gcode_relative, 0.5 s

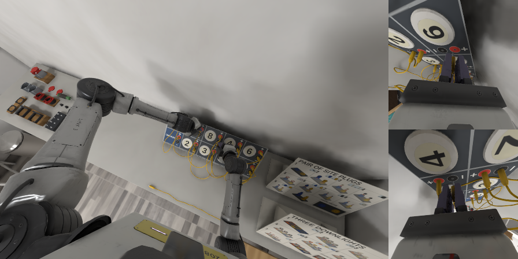R 441 -56 171, 58 44 -68, -77 3 -64, 11. L 481 93 198, 32 -38 -87, 69 -54 49, 11. Base. Head 20 69. Camera 212 19 913, 34 12 -93, 34 -94 0

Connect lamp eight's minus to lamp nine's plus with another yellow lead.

T1 G91 G1 X4.7 Y0.1 Z-4.4 A0.0 B0.0 C0.0 S0.1
T2 G91 G1 X3.9 Y-0.3 Z-5.5 A-1.9 B-4.3 C-1.8 S0.0
